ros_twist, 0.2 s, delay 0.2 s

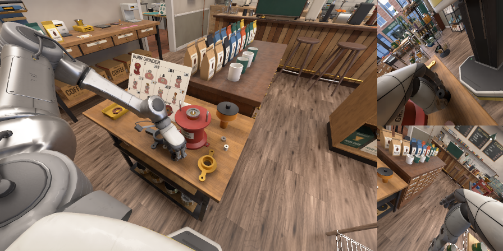R 406 -388 444, 0 0 -100, 100 0 0, 104, tips 9 -10 133, 25 112 135, 7 113 135, -11 113 131. L 404 229 21, 0 0 -100, 24 97 0, 18, tips 16 -32 134, 26 -67 135, 7 -67 135, -11 -44 71. Base. Head 25 45. Camera 127 33 546, 64 30 -71, 42 -91 0

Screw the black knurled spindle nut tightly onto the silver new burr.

right_twist: {linear: {x: 0.000, y: 0.000, z: 0.000}, angular: {x: 0.00, y: 0.00, z: 0.00}}
right_gripper: {position: 0.104}
right_thumb: {thumb_x: 0.000, thumb_y: 0.000, thumb_z: 0.000}
right_index: {index_x: 0.000, index_y: 0.000, index_z: 0.000}
right_middle: {middle_x: 0.000, middle_y: 0.000, middle_z: 0.000}
right_ring: {ring_x: 0.000, ring_y: 0.000, ring_z: 0.000}
left_twist: {linear: {x: -0.002, y: 0.002, z: 0.046}, angular: {x: 0.00, y: 0.00, z: 0.00}}
left_gripper: {position: 0.001}
left_thumb: {thumb_x: 0.000, thumb_y: -0.006, thumb_z: -0.001}
left_index: {index_x: 0.003, index_y: 0.014, index_z: -0.002}
left_middle: {middle_x: 0.001, middle_y: 0.007, middle_z: 0.000}
left_ring: {ring_x: 0.000, ring_y: 0.000, ring_z: -0.014}
cmd_vel: {linear: {x: 0.000, y: 0.000}, angular: {z: 0.00}}
head: {pan: 0.00, tilt: 0.00}
